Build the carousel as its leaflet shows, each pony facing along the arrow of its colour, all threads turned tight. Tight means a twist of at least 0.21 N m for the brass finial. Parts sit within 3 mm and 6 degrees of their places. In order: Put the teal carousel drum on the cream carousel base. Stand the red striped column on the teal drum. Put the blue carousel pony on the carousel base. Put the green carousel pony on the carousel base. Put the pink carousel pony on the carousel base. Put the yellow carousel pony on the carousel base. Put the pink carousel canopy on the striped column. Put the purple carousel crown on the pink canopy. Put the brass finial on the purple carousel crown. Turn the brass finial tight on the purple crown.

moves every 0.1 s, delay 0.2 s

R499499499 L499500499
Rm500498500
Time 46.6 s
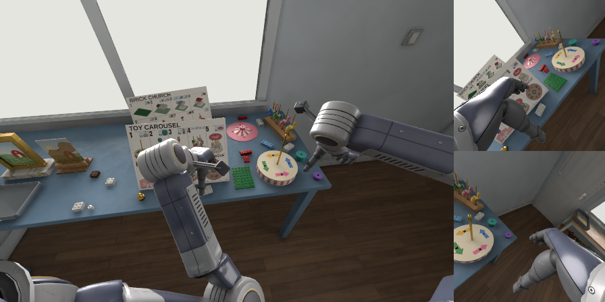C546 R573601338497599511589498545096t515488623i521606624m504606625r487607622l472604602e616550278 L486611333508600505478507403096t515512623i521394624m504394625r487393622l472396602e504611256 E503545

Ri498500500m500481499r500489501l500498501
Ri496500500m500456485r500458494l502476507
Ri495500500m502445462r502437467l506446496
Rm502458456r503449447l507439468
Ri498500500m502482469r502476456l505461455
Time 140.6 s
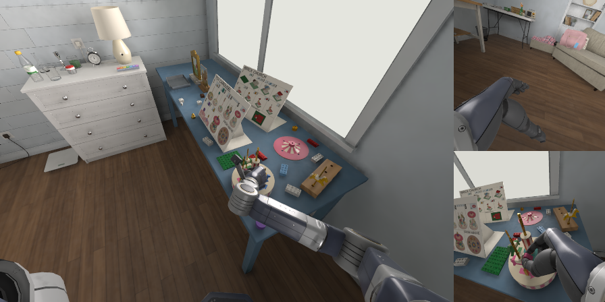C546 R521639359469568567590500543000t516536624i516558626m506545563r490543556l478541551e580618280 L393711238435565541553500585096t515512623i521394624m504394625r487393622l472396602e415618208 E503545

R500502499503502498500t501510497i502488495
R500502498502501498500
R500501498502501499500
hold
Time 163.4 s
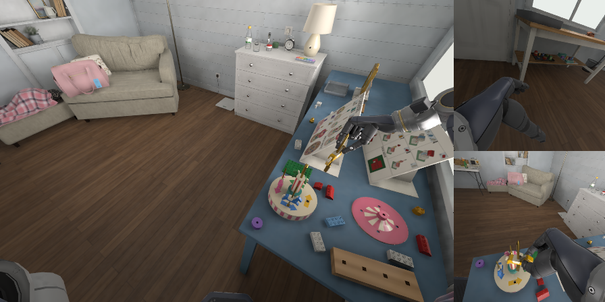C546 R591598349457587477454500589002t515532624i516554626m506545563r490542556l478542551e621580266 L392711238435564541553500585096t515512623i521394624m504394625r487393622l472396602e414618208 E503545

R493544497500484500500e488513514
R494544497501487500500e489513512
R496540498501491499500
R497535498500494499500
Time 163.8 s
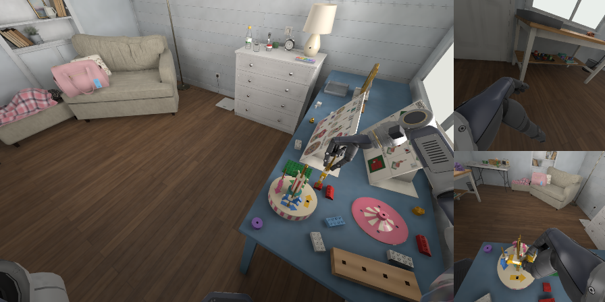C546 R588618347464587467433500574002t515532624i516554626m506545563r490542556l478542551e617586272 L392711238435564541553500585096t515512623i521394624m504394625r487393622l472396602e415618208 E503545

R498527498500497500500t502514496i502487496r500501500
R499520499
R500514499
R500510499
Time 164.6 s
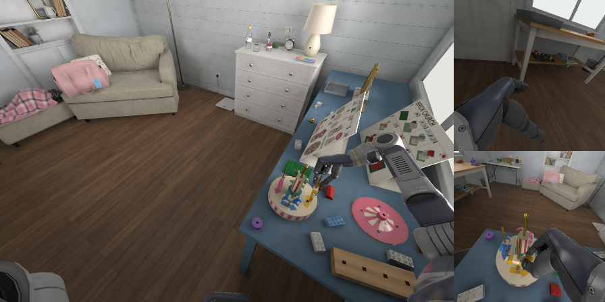C546 R587639347468587464425500567002t516533624i516554626m506545563r490543556l478542551e611594275 L392711238435564541553500585096t515512623i521394624m504394625r487393622l472396602e415618208 E503545

hold
hold
hold
hold
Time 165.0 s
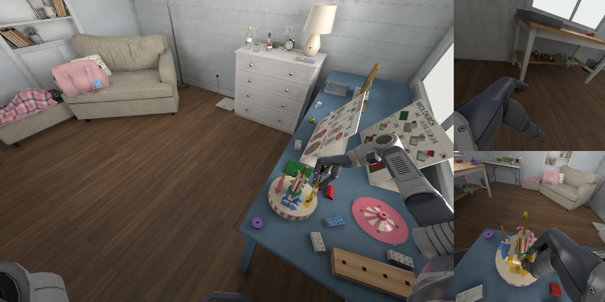C546 R587640347468587464425500567002t516533624i516554626m506545563r490543556l478542551e611594275 L392711238435564541553500585096t515512623i521394624m504394625r487393622l472396602e415618208 E503545

hold
R500498499
hold
hold
R499499499500499500500t502513496i503486494
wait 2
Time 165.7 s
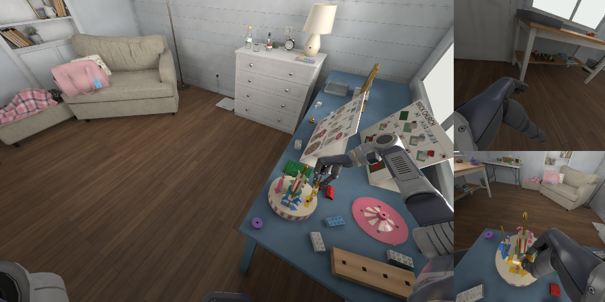C546 R587639347468587464425500566002t516533624i516554626m506545563r490543556l478542551e611593276 L392711238435564541553500585096t515512623i521394624m504394625r487393622l472396602e415618208 E503545

R500500499501500501500
R500500499501499503500
R500501499501499504500
R500500499501499503500
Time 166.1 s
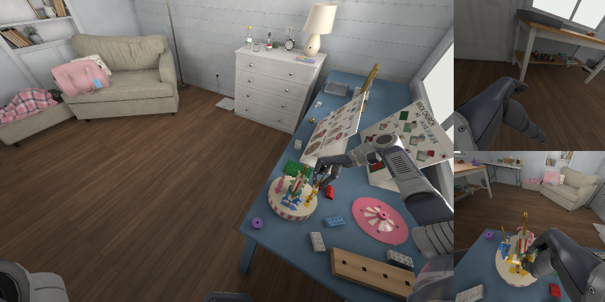C546 R587639347466587464425498566002t516533624i518554626m506545563r490543556l478542551e611594276 L392711238435564541553500585096t515512623i521394624m504394625r487393622l472396602e415618208 E503545

R500500499501499502500
R500500499501500502500
hold
R500499499
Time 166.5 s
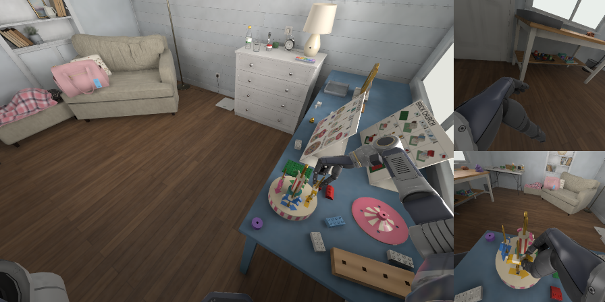C546 R587640347464586465424494565002t516533624i518554626m506545563r490543556l478542551e610594277 L392711238435564541553500585096t515512623i521394624m504394625r487393622l472396602e415618208 E503545

hold
hold
R500499499500500499500
R500499499500500498500
R501500499500501498500
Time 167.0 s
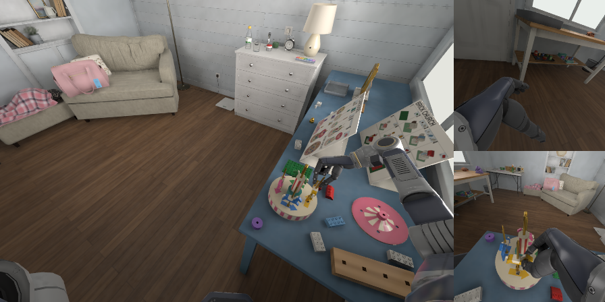C546 R588640347463586465424494565002t516533624i518554626m506545563r490543556l478542551e610594276 L392711238435564541553500585096t515512623i521394624m504394625r487393622l472396602e415618208 E503545

R501500500500502498500
R500501499500501498500
R500502499
R500503499500500499500
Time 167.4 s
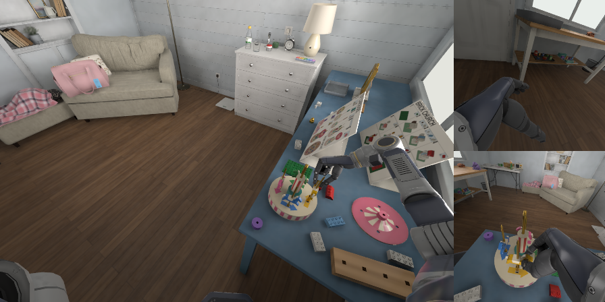C546 R588640347465587466425496566002t516533624i518554626m506545563r490543556l478542551e611594276 L392711238435564541553500585096t515512623i521394624m504394625r487393622l472396602e415618208 E503545

R500504499
R499504499
R499503499
hold
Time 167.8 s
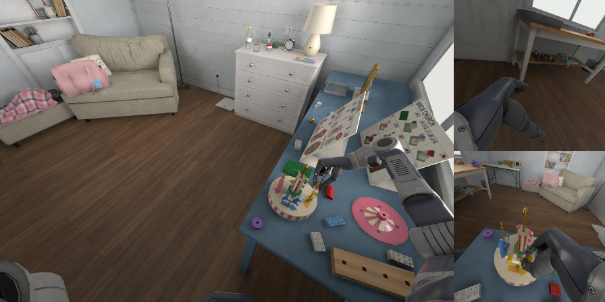C546 R588642347466587465425497566002t516533624i518554626m506545563r490543556l478542551e610595276 L392711238435564541553500585096t515512623i521394624m504394625r487393622l472396602e415618208 E503545

hold
hold
R499504499500501500500
R499509499499501499500e499500501
R499512499e498500502
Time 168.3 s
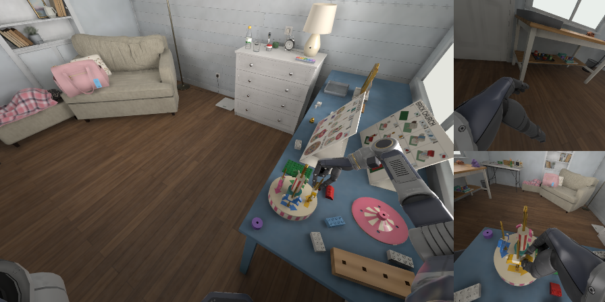C546 R588643347466587465425497566002t516533624i518554626m506545563r490543556l478542551e610595276 L392711238435564541553500585096t515512623i521394624m504394625r487393622l472396602e415618208 E503545

R499511500500500499500e498501502
R499507499
hold
hold
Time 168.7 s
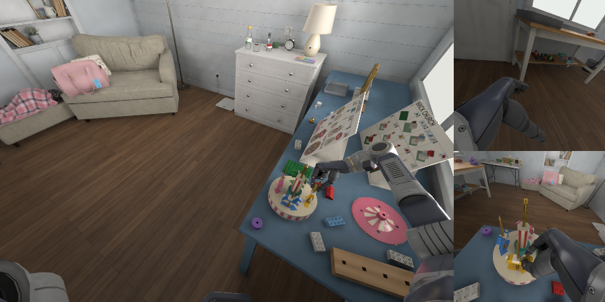C546 R588648347467588465426499567002t516533624i518554626m506545563r490543556l478542551e609596276 L392711238435564541553500585096t515512623i521394624m504394625r487393622l472396602e415618208 E503545

Rt502510497i501490497
Rt501503499i500497499
Rt500499500i500501500
Rt500498500i500502500
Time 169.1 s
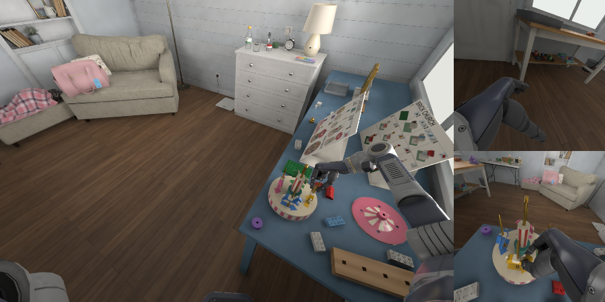C546 R588648347467588465426499567002t516533624i518555626m506545563r490543556l478542551e609596276 L392711238435564541553500585096t515512623i521394624m504394625r487393622l472396602e415618208 E503545

Rt500497500i500503500
Rt500496500i500504500
Rt499489500i498514499m500499505r500499502l501498502
Rt499482500i498521499m500498507r500498506l501497503
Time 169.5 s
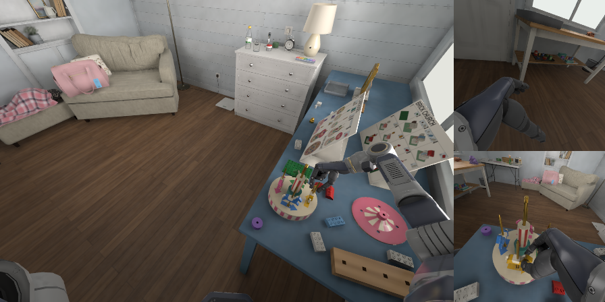C546 R588648347467588465426499567006t516530624i518557626m506545563r490543556l478542551e609596276 L392711238435564541553500585096t515512623i521394624m504394625r487393622l472396602e415618208 E503545

Rt499478500i498525499m500498508r500499504l500498505
Rt500486500i499517500m500500506r500499503
Rt500495500m500501504r500500502l500500503
Rm500501503
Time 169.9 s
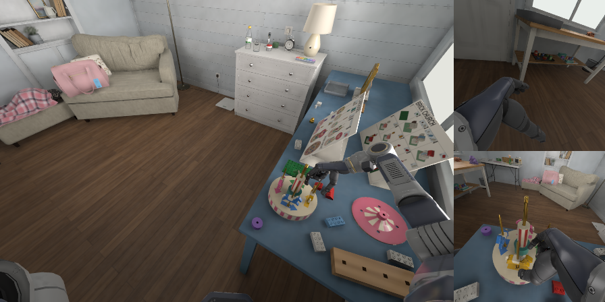C546 R588648347467588465426499567040t515508625i515584625m506542571r490541561l478539556e609596276 L392711238435564541553500585096t515512623i521394624m504394625r487393622l472396602e415618208 E503545

Rr500500502l501500502
Rr500500502
R500498500r500500502l500500502
R502490503r500500502
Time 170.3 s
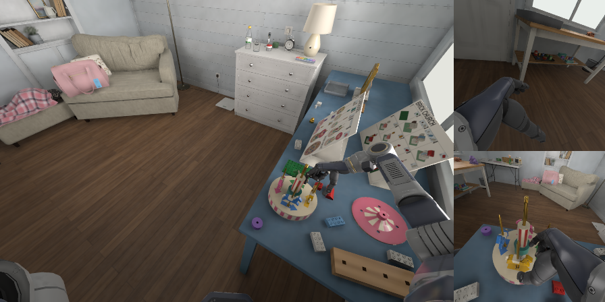C546 R588648347467588465426499567042t515508625i515586626m506543574r490541564l479539558e609596276 L392711238435564541553500585096t515512623i521394624m504394625r487393622l472396602e415618208 E503545

R505481506l500500501
R510472510500503500500r500499501
R513468513499506500500
R515475513498510501500
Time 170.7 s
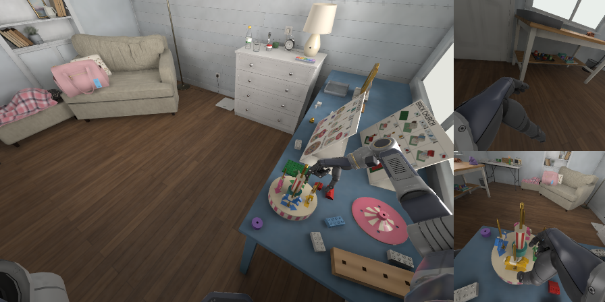C546 R591641350466588465427499568042t515508625i515586626m506543574r490541565l478539559e610592278 L392711238435564541553500585096t515512623i521394624m504394625r487393622l472396602e415618208 E503545

R514486511498515503500
R513496509498518503500
R511501507498518503500
R509504505498518503500e506507486
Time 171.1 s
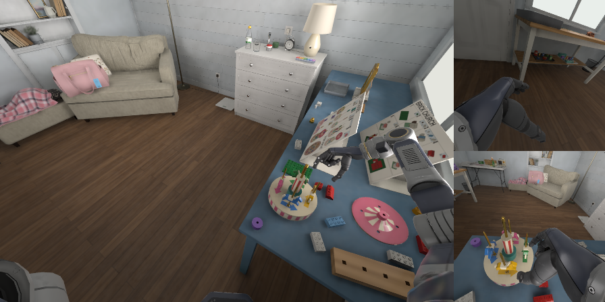C546 R596634355458586470440499580042t515508625i515586626m506543574r490540566l478539559e611588280 L392711238435565541553500585096t515512623i521394624m504394625r487393622l472396602e415618208 E503545

R509505505499518503500
R509506505499518503500
R509507505499518503500
R509506504499517503500
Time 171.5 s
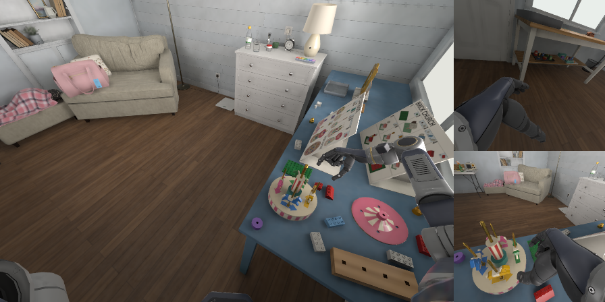C546 R600636359447583480463499593042t515508625i515586626m506543574r490540566l478539559e613592274 L392711238435564541553500585096t515512623i521394624m504394625r487393622l472396602e415618208 E503545

R508506504499517504500
R508506504500518504500
R508505505500518503500e502511483
R508505505500518503500e501509484
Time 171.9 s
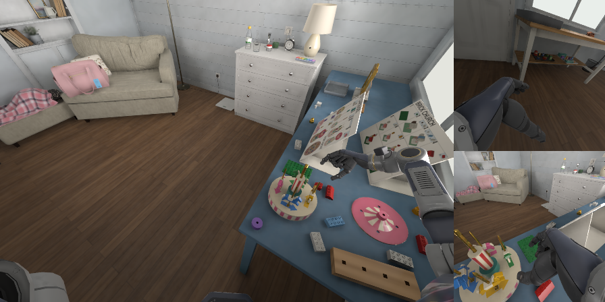C546 R604639362439579496493499600042t515508625i515586626m506543574r490540566l478539559e614599265 L392711238435564541553500585096t515512623i521394624m504394625r487393622l472396602e415618208 E503545

R508506504500518504500e499511484
R508507504501518504500e498512485
R508507504501518503500
R508506504501517503500
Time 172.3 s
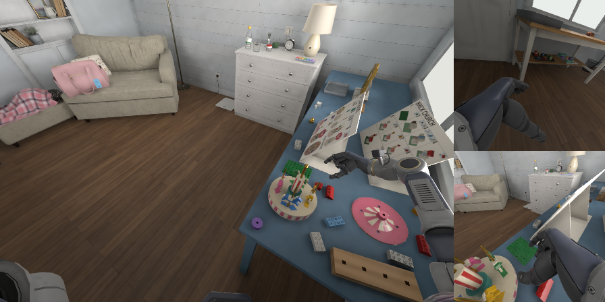C546 R608642365435575513520500598042t515508625i515586626m506543574r490540566l478539559e614603258 L392711238435564541553500585096t515512623i521394624m504394625r487393622l472396602e415618208 E503545

R508506504501517503500
R507506504501518503500
R507505504502518503500
R507506504502518503500
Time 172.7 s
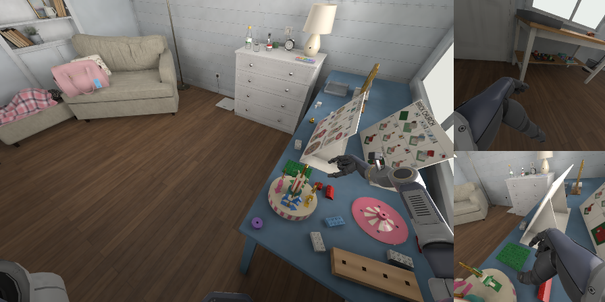C546 R611645368438572531545500589042t515508625i515586626m506543574r490540566l478539559e612608253 L392711238435564541553500585096t515512623i521394624m504394625r487393622l472396602e414618208 E503545

R507506504502518503500e497505492
R507506505502518503500e497504493
R506506504503517503500e496506495
R504505504503514502500e493508497
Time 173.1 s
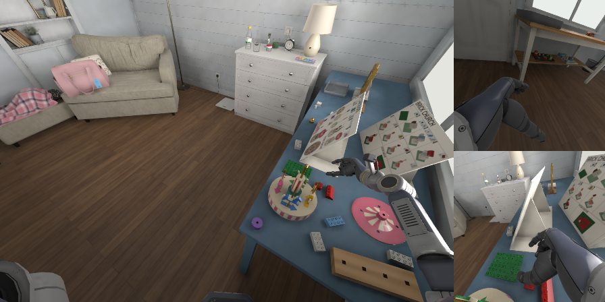C546 R615647371444568547565500576042t515508625i515586626m506543574r490540566l478539559e610610250 L392711238435564541553500585096t515512623i521394624m504394625r487393622l472396602e415618208 E503545

R504502503502512502500
R503502502501509501500
R502502501501506501500
hold
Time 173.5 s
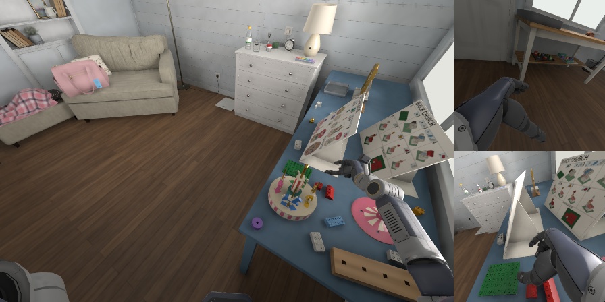C546 R617650373454565560579500561042t515508625i515586626m506543574r490540566l478539559e607615248 L392711238435564541553500585096t515512623i521394624m504394625r487393622l472396602e415618208 E503545

R500499499500501500500
hold
hold
B500500499
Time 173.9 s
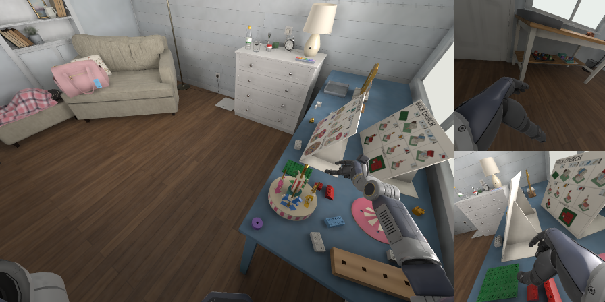C546 R618650373455564562581500559042t515508625i515586626m506543574r490540566l478539559e605616249 L392711238435564541553500585096t515512623i521394624m504394625r487393622l472396602e415618208 E503545

B501502492
B502506479
B503511465
B504515452
B505518441
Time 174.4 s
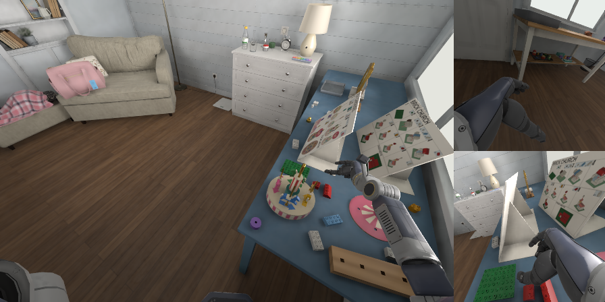C546 R617650373455564562581500559042t515508625i515586626m506543574r490540566l478539559e605616249 L392711238435564541553500585096t515512623i521394624m504394625r487393622l472396602e414618209 E503545

B506520433
B506522429
B507522428
B507521430
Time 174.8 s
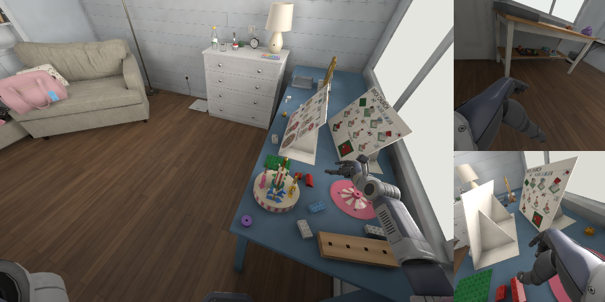C546 R618650373455564562581500559042t515508625i515586626m506543574r490540566l478539559e606616249 L392711238435564541553500585096t515512623i521394624m504394625r487393622l472396602e415618209 E503545

B506519435
B505517443
B504514454
B502510467
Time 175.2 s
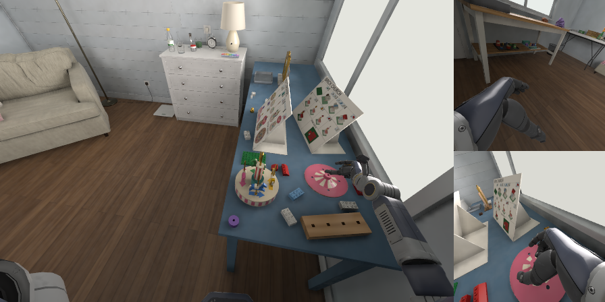C546 R618650373455564562581500559042t515508625i515586626m506543574r490540566l478539559e606616247 L393711238435565541553500585096t515512623i521394624m504394625r487393622l472396602e414618210 E503545

B501505482
hold
hold
hold
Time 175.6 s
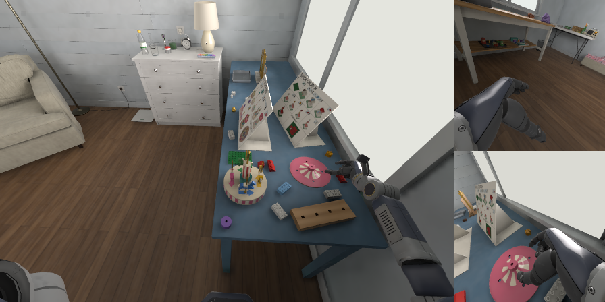C546 R618649373455564562581500559042t515508625i515586626m506543574r490540566l478539559e606616249 L393711238436565541553500585096t515512623i521394624m504394625r487393622l472396602e415618208 E503545

hold
hold
R495506505
R492514510
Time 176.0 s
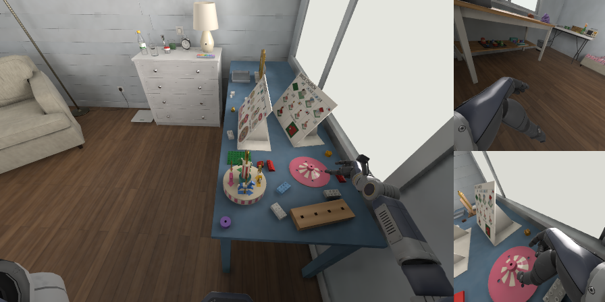C546 R618650373455564562581500559042t515508625i515586626m506543574r490540566l478539559e605616249 L392711238435564541553500585096t515512623i521394624m504394625r487393622l472396602e415618208 E503545

R491517512
R491516512
R492512509
R495507506
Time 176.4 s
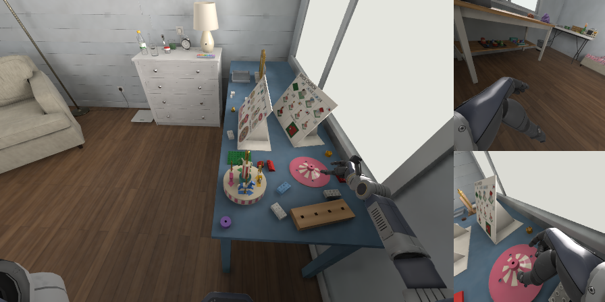C546 R615656378455564562581500559042t515508625i515586626m506543574r490540566l478539559e603616254 L392711238435564541553500585096t515512623i521394624m504394625r487393622l472396602e415618208 E503545

R498502502
R499500500
hold
hold
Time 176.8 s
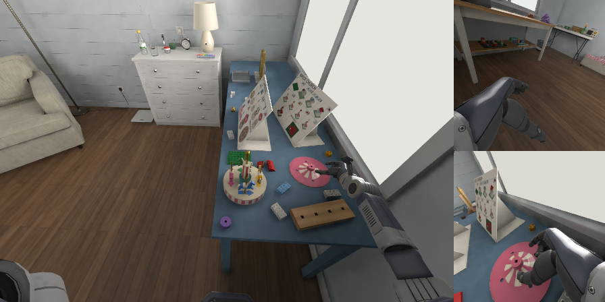C546 R613659380455564562581500559042t515508625i515586626m506543574r490540566l478539559e602616256 L392711238435564541553500585096t515512623i521394624m504394625r487393622l472396602e415618208 E503545

R496506506t500503500i500497500
R492513512t500504500i500496500
R489518515
R489519515501501499500t500504500i500496500
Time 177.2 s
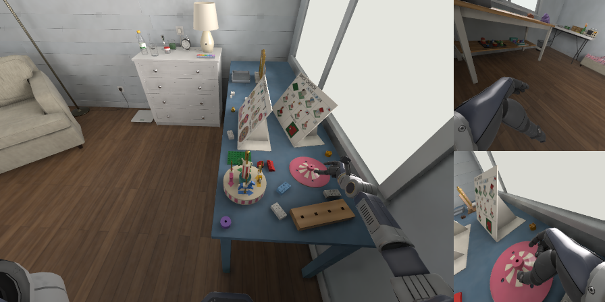C546 R611662383455564562581500559038t515510625i515584626m506543574r490540566l478539559e601616260 L392711238435564541553500585096t515512623i521394624m504394625r487393622l472396602e415618209 E503545

R490515513i500496500
R493511508t500503500i500495500
R497505504500500500500t500503500i500495500
Rt500504500i500495500
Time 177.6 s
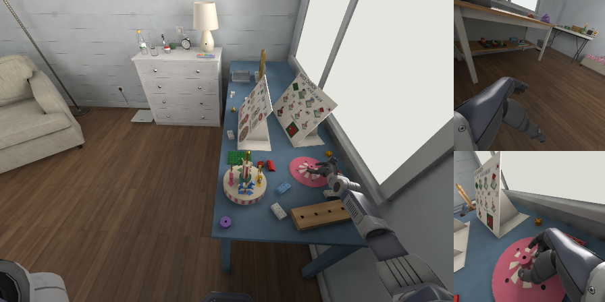C546 R607669389456564563581499558032t515514625i515579626m506543574r490540566l478539559e598615267 L392711238435565541553500585096t515512623i521394624m504394625r487393622l472396602e415618208 E503545

Rt500504500i500494500
Rt500504500i500494500
Rt500504500i500494500
Rt500505500i500494500
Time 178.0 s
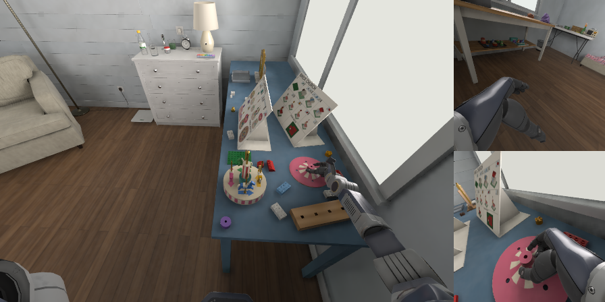C546 R607669389456564563581499558025t515518625i515573626m506543574r490540566l478539559e598615268 L392711238435564541553500585096t515512623i521394624m504394625r487393622l472396602e415618208 E503545

Rt500505500i500494500
Rt500505500i500494500
Rt500502500i500498500
Rt500506499i501492498m500500499
Rt501513497i502486496m500500497r500500497l501500498
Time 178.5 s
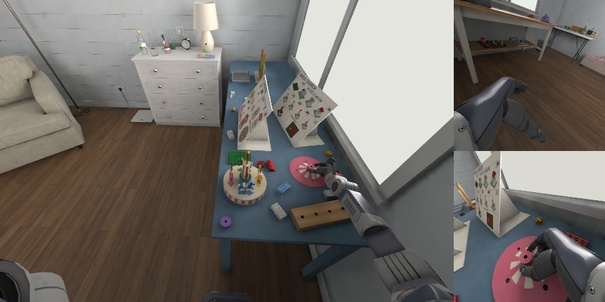C546 R607669389456564563581499558017t515523625i515566626m507543574r490540566l478539559e598615267 L392711238435564541553500585096t515512623i521394624m504394625r487393622l472396602e415618208 E503545

Rt501518495i502481494
Rm500500497r500500497l501500497
Rt501519495i503481494m500500497r500500497l501500497
R499497499m500500497r500500497
R499489499m500500497r500500497l500500498
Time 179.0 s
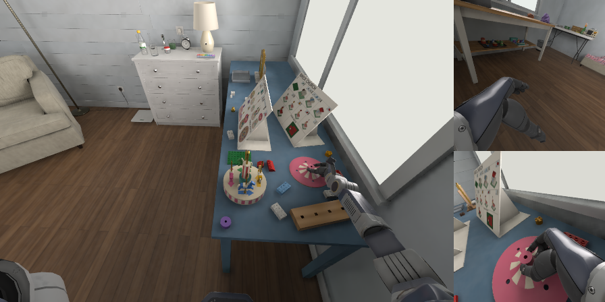C546 R607669389456564563581499558015t515524624i515565626m507544571r490540563l479539557e598615267 L392711238435565541553500585096t515512623i521394624m504394625r487393622l472396602e415618208 E503545

R498478499m500500497r500500497l500500498
R493466498e498507489
R486457496m500500497r500501498l500501498e496508488
R478454494500502500500e491511489
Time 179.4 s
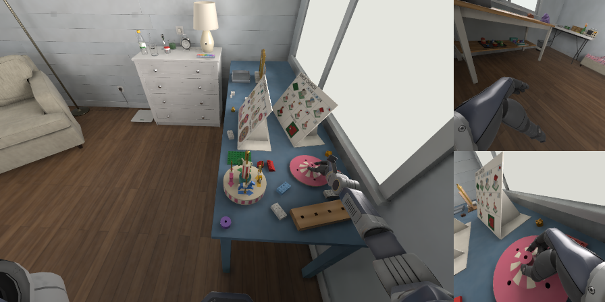C546 R606665389456564563581499558015t514524624i516564626m507544567r491540560l479539554e597617265 L392711238435565541553500585096t515512623i521394624m504394625r487393622l472396602e415618208 E503545

R469456492
R462460490500502500500t503518496m500501498r499501499l500501499
R458463489500503500500
R457464489
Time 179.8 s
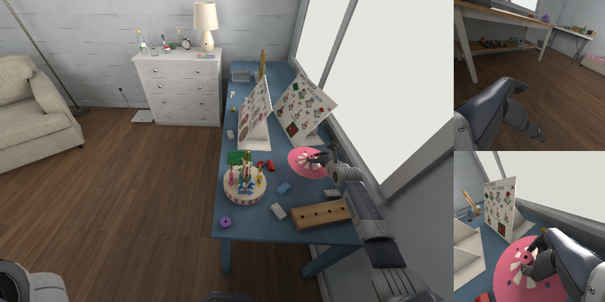C546 R596644386457564563583499556015t514524624i516564626m507544565r491541558l479540552e592623260 L392711238435564541553500585096t515512623i521394624m504394625r487393622l472396602e415618208 E503545

R457464488501501500500r500501499l500501499e490504503
R458464486e494501505
R459463485e496499509
R463461484500498500500t504518495r500501499e499496512
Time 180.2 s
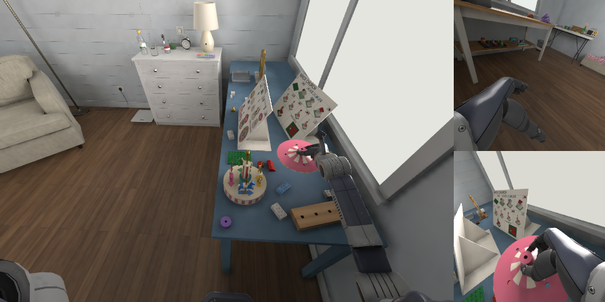C546 R580631382460564565585499553015t514524624i516564626m507545563r490541557l478541552e588625260 L392711238435565541553500585096t515512623i521394624m504394625r487393622l472396602e415618208 E503545

R465460483500497500500e501493514
R463462482500496500500e501492517
R460466483499496500500e499491521
R455473486499496500500e495490524
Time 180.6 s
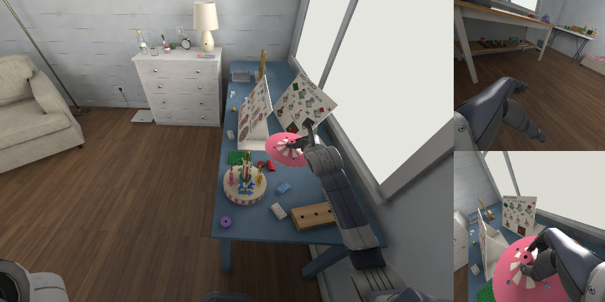C546 R562612374458564565584499555015t515525624i516565626m507545563r490543556l478542551e587623267 L392711238435565541553500585096t515512623i521394624m504394625r487393622l472396602e415618208 E503545

R450480489500497500500e490490525
R447489491500498500500e486492525
R448496493e482493523
R456505495500499500500e482497515
